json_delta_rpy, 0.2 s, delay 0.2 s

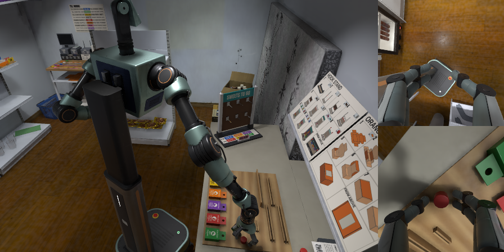R 34 -650 825, 0 0 -100, 12 99 0, 44, tips 0 -32 146, 12 30 146, -12 30 147. L 51 292 971, -34 14 -93, 82 52 -22, 39, tips 0 29 146, 12 -28 146, -12 -28 147. Base. Camera -612 -881 1878, 65 53 -55, 62 -78 -3

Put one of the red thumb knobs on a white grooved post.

{"right": {"grip": 0.19, "thumb": {"thumb_x": 0.0, "thumb_y": -3.4, "thumb_z": -0.8}, "index": {"index_x": 0.0, "index_y": 4.3, "index_z": 0.1}, "middle": {"middle_x": 0.0, "middle_y": 4.8, "middle_z": 0.1}}}
